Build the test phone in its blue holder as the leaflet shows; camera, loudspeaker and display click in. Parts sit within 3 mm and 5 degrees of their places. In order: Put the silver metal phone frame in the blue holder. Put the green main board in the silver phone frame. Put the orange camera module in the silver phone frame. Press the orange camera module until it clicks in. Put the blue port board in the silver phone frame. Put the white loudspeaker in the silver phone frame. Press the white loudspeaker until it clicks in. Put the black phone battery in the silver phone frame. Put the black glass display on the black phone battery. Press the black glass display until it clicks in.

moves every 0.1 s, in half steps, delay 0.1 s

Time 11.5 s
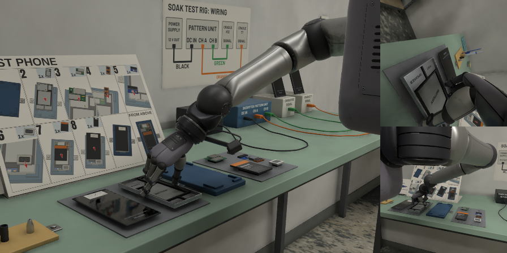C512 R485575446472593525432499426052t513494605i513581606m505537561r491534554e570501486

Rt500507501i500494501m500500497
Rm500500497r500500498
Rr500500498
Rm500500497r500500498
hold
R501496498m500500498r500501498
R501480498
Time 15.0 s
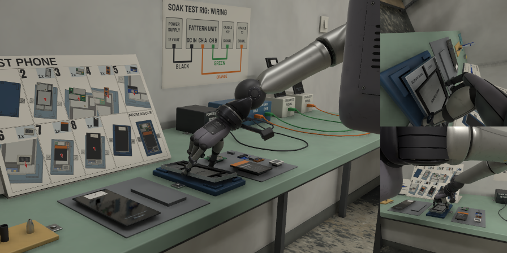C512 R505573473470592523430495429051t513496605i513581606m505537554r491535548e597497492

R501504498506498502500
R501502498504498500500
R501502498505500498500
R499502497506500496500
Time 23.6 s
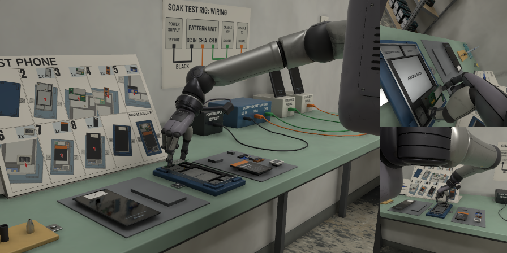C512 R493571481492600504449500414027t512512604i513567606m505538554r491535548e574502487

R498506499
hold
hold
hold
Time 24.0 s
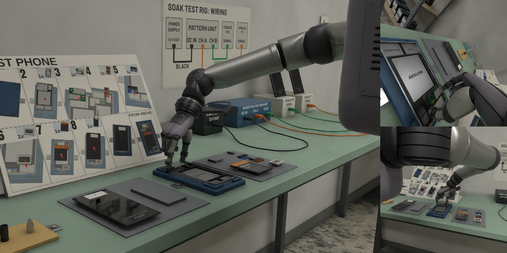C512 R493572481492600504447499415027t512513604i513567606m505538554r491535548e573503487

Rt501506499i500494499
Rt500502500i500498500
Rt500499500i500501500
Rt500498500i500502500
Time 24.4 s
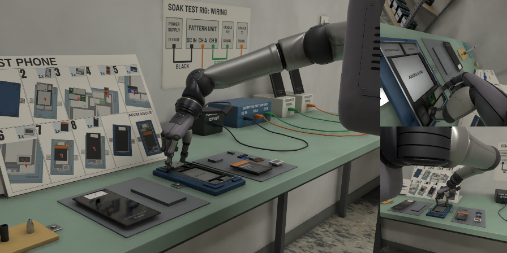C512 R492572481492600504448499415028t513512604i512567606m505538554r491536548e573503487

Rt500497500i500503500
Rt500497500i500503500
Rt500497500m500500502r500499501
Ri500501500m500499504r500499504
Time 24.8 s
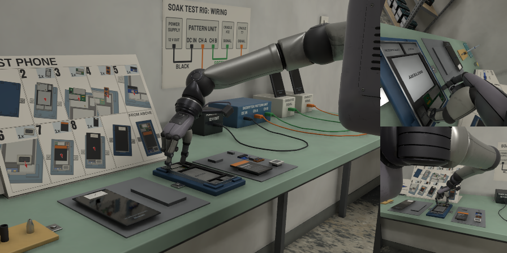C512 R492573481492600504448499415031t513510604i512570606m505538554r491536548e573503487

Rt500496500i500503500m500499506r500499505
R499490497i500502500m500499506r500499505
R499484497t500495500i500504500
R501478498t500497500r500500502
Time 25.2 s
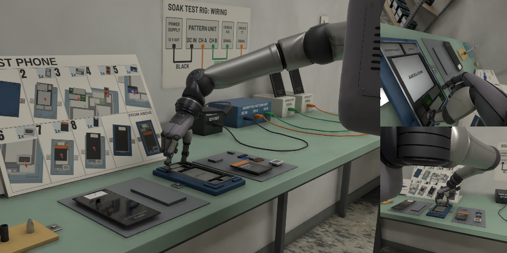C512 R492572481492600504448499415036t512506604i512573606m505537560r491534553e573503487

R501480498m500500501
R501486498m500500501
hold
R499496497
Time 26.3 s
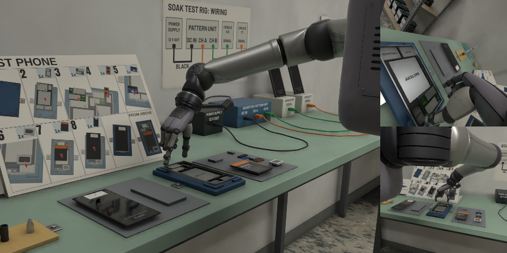C512 R492569482492600504447499415046t512500605i512580606m505536562r491534555e574501487

hold
hold
hold
hold
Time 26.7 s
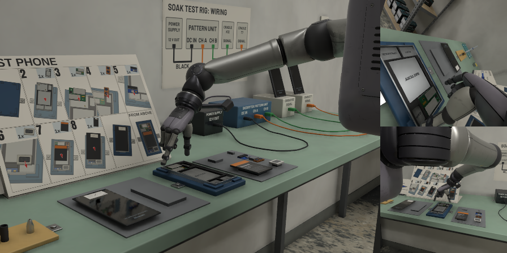C512 R492569481492600504448499415060t512490603i512588604m505536562r491534555e574501487

R515500506500504500500t500507501i500492500
R534500518499506497500t500512497i500484491
R560502532499510497500t500516490i500484488
R583502545497512497500t501513491i500492494
R601502554497516497500t500506498i500499501m500500499r500500499
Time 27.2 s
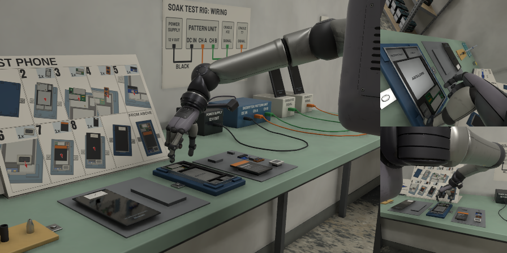C512 R497569484493600504445500416040t512502601i512572597m505536562r491534555e578501489

R612504559497516497500t500501496i500499497m500501500r500500501e604498513
R618504561498518495500t500500499i501498498m500500499r500499500e600500509
R619506564496518494500t500504498i501496498m500500498r500500498e598504502
R619506564496518494500t500501497i500501498m500500501r501500500
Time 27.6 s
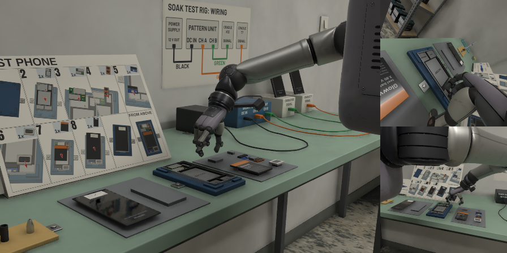C512 R514570494495600503438499422033t513508595i513570594m505537562r491534555e594500491

R617504563496518494500t500501500i500499499m500500501
R610504560498516495500t500498498i500502498r500500502
R599506554497516497500t500499498i500501499
R576512541497512497500
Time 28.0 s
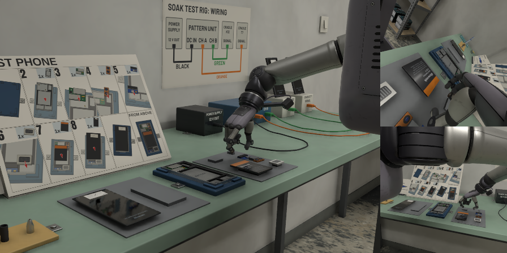C512 R532571504498600501431499428031t513509594i513569593m505537562r492534555e609500491

R552514527499508497500
R527512513
R511506504
hold
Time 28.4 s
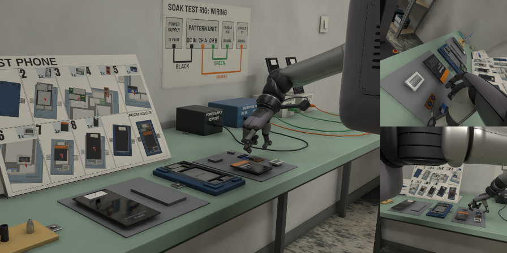C512 R544573511500600500426500433032t513509591i513570592m505537562r492534556e614500489

hold
hold
R501512498500498500500t500503499i500496499
R503526499500496500500t500502500i500498500
R503536497t500504500i500496500m500500498r500500498
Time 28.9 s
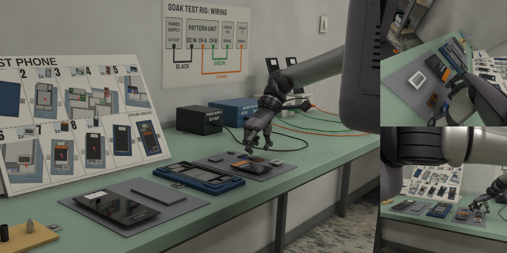C512 R545574511500600500426500433031t513509591i513569592m505537562r492534556e614500489

R501534498t500503500m500500501r500500499
R499522497t500503499i500497499m500499500
Ri500499500m500500501r500500501
R501502498
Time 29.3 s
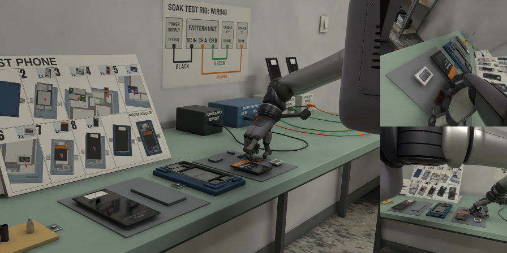C512 R545580511500600500427500431025t513513591i513566592m505536562r492534555e613502490

hold
hold
Rt501503500i501495500
hold
hold
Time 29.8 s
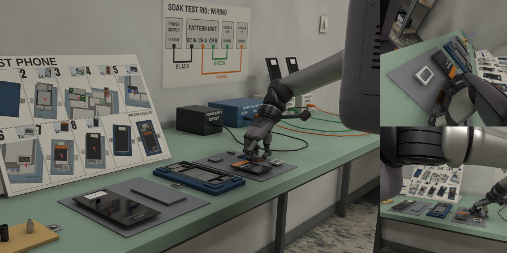C512 R545580511500600500427500432024t513514590i513565591m505537562r492534555e613503490

Rt500503500i500495500
Ri500495500
hold
Ri500500501
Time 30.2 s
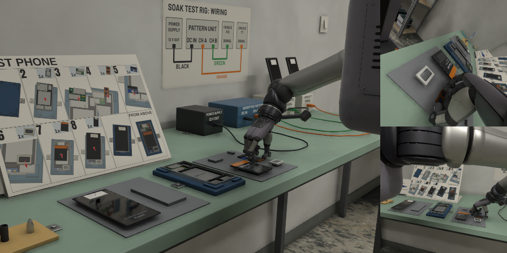C512 R545580511500600500427500432017t514518590i514558591m505537562r492534555e613503490

Ri500499500m500500499r500500499
Rt500503499i500497499m500500497r500500497
hold
Rt501504499i501495499m500500497
Rm500500497r500500498
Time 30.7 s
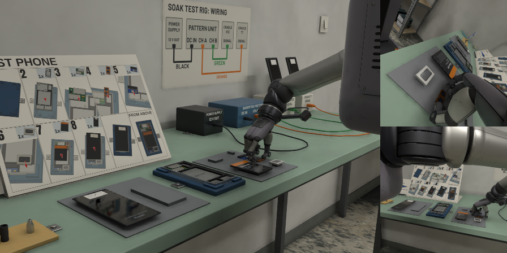C512 R545580511500600500427500432016t513519590i514557591m505537561r492534554e613503490

Rr500500498
Rt500503499m500500497r500500498
R499500497r500500498
hold
R499498497t500504499i501494498m500501498r500501498
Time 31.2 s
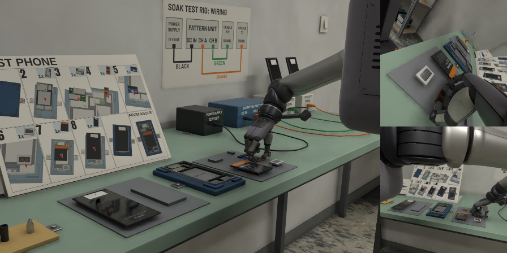C512 R545580511500600500427500432015t514520591i515558592m505537556r492534551e613502490

R499490497t500505498i501493497
R499478497m500501498r500501498
R495460496500504500500
R488448493498510499500m500500499r500501499
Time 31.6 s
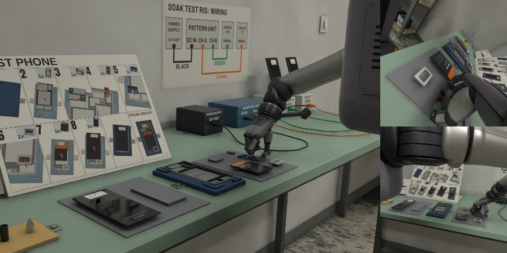C512 R545578511500600500427500432016t514520591i514557592m505538554r492535548e613502490

R475456488494522500500r500501499
R462474483489532500500
R455488478487540499500
R449494476487544501500
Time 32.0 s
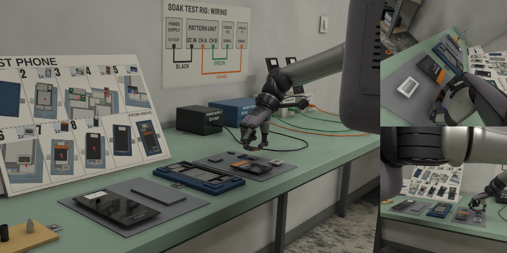C512 R541572509500600496419498442016t514520591i514557592m505538553r492536547e615499489

R449496476487546501500
R449498476487546501500
R449498476486546499500
R449498476486546499500
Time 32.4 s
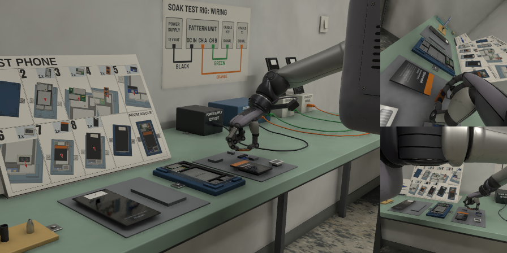C512 R533571505498599489407494465016t514520591i514557592m505538553r492536547e614498490

R449498476487546499500
R449498476487546501500
R449498476487546501500e484490502
R449498476487546501500
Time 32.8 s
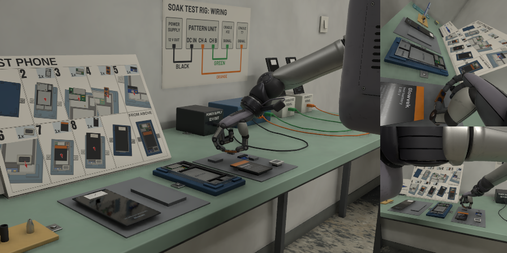C512 R524571501495598481401493491016t514520591i514557592m505538553r492536547e611497490

R449498476487546499500
R449498476487546499500
R448498473487546499500
R448498473487546499500
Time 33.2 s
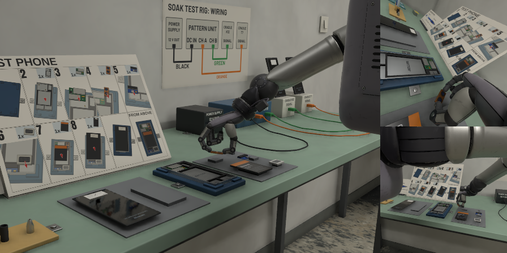C512 R516571497490597476402494518016t514520591i514557592m505538553r492536547e606493491

R450498474486546499500
R452496475486546499500
R453496477487546499500
R454496480489546500500
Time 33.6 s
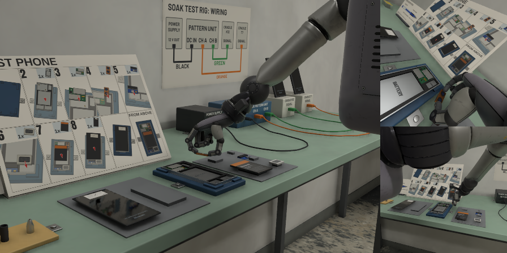C512 R507571493483594471410497543016t514520591i514557592m505538553r492536547e590480489

R455498483489544500500
R459500484489540500500
R469508486492530499500
R479514488496520499500
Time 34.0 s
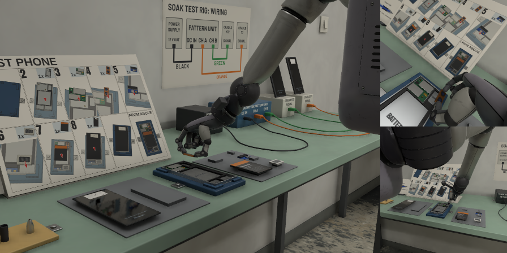C512 R500571490477593470421500561016t514520591i514557592m505538553r492536547e571470481

R488514491
hold
R499502497500502500500
hold
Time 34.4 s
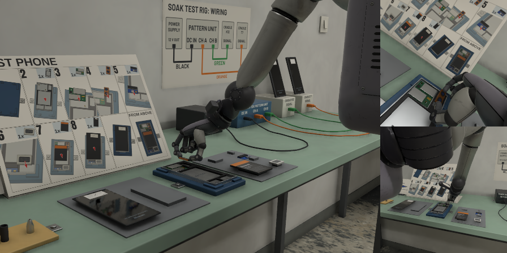C512 R498573489475592470427502568016t514520591i514557592m505538553r492536547e565470478

hold
hold
R499504497490500509500
R501508498483502517500
R504510501483502517500
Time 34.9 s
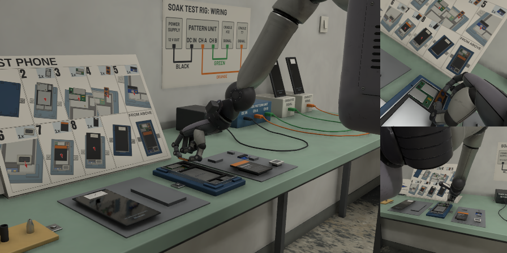C512 R497574488473591468427502568016t514520591i514557592m505538553r492536547e565471479

R503508503
R502508501
R499506497
R501506498
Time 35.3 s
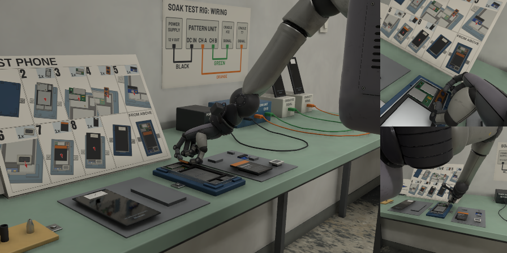C512 R498575489467587463427502569016t514520591i514557592m505538553r492536547e573477484

hold
R502502501
hold
hold
R501502498
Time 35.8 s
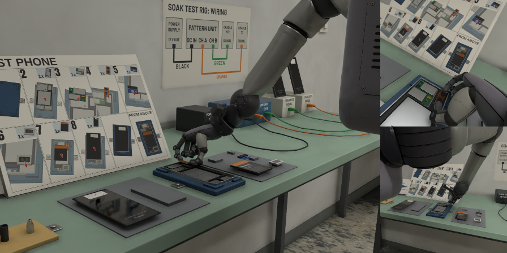C512 R498576489467587463427502569016t514519591i515557591m505538553r492536547e573478485

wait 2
Rt499503499i500496499
Rt499500500i500499500
Rt500498500i500502500
Rt500497500i500503500
Rt500495499i499505500
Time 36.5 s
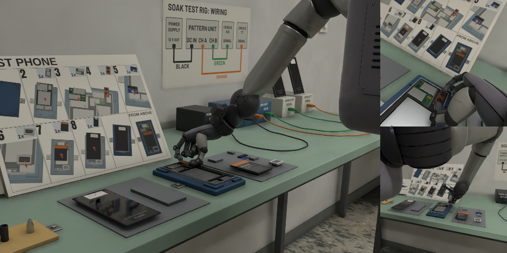C512 R498576489467587463427502569016t514519591i515557591m505538553r492536547e573478485

Ri499507501m500499502r500499502
Ri498508501m500500505r500498505
Ri498508501m500500505r500498506
R501494498t499496500i498511501m500500505r500499505
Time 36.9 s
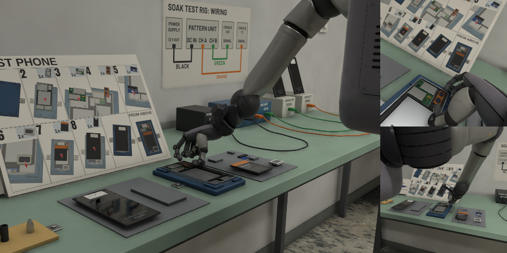C512 R498576489467587463427502569023t514514590i514562590m505537555r492535549e573478485

R499480497i499504500m500500504r500500504
R499468497t499494502i499505502m500499504
R499464497i500501502
R501468498t500497502
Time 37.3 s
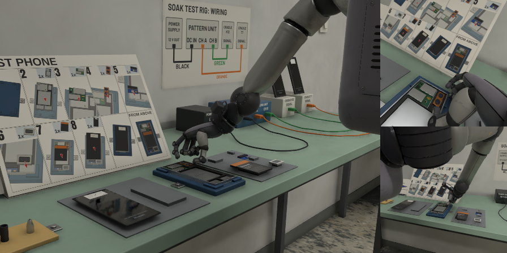C512 R498574489467587463427502569031t513510591i513570592m505537561r492534555e574476485

hold
hold
hold
hold
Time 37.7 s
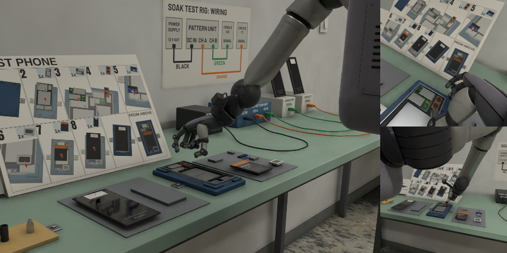C512 R498570489467587463427502569034t513507593i513571593m505536562r492534555e575473484

R499498497i500501501
Rt500497505i499505506
Rt501491510i499511511
Rt500485510i500514509
Rt502486506i502511504
Rt500491501
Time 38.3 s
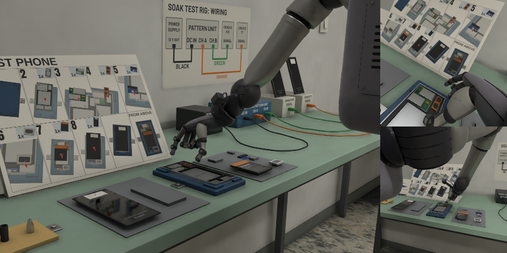C512 R498570489467587463427502569048t513499602i511583603m505536562r492534555e575473484

Ri501502500
hold
Rt499499500
R500498496501500498500t499510501i499490501
R503498493505500493500t499510501
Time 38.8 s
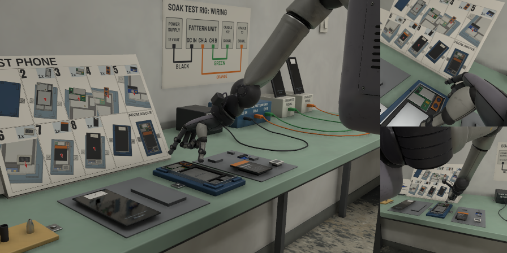C512 R498570489467587463427502569060t513490603i513589604m505536562r492534555e575473484

R504496489509498488500t500508501i500492501
R508494486514498482500t500501500
R511494483516498476500t500502500i500498500
R511494483518498475500
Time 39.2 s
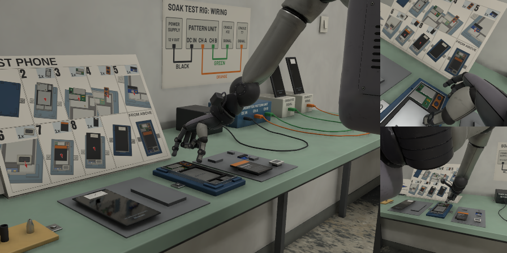C512 R499570488472590466427504568046t513499604i513579605m505536562r492534555e570469480

R512494481518498475500i500499500
R512494481521498474500
R514494482519498473500
R514494482519498473500
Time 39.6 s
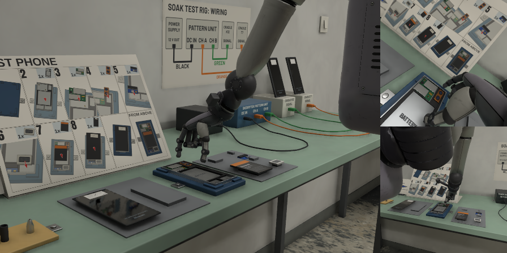C512 R501569485486596475427507568044t513501604i513578605m505536562r492534555e559461469

R514496482518498475500
R513496484518498475500
R510500485518498477500
R508510486514500482500
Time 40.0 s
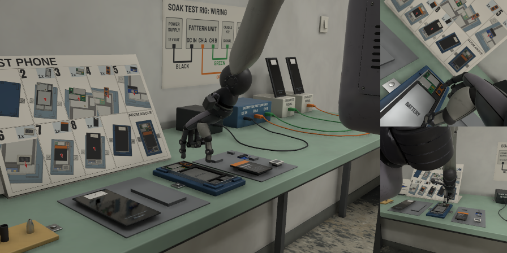C512 R504569483500599485427510568044t513501604i513578605m505536562r492534555e549457454

R505520491509500488500
R502526494
R501526498
R501524498
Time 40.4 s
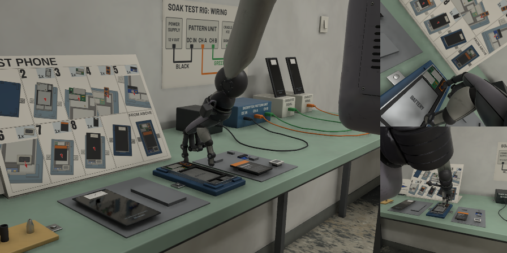C512 R505571482508599491428512569044t513501604i513578605m505536562r492534555e543459446

R503526497
R503526499
R503520499
R503508499
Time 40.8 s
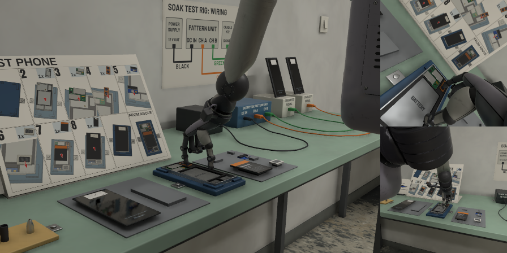C512 R505572482506600494428509569043t513501604i512577605m505536562r492534555e542460446

R503492499
R501480498i500502500
R501474498
R501476498i500500501
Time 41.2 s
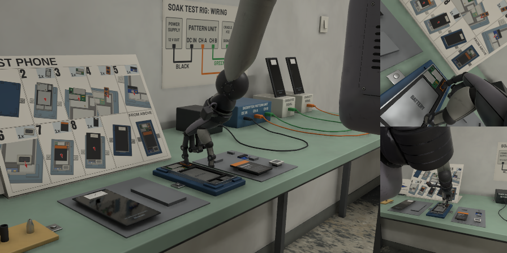C512 R505571482508599493428511569044t513501604i513578605m505536562r492534555e543459445

Ri500499500
hold
hold
hold
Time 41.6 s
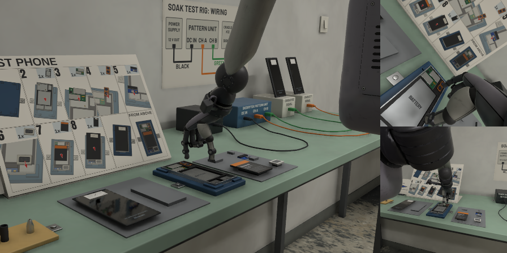C512 R506568482508599492428512569043t513501604i513577605m505536562r492534555e544457446

R499508497
R499518497
R498526499
R500524500
